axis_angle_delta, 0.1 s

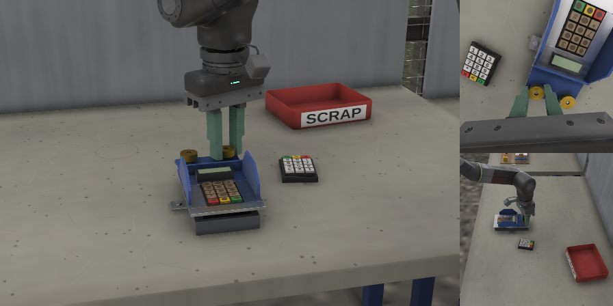R 602 24 54, 1 0 -100, 2 100 0, 25. Base. Camera -78 519 390, 74 -55 -38, -60 -80 -1

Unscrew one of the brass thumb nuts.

position: -0.1 0.0 0.0; rotation: -0.01 0.01 1.00 28.0; gripper: 0.0
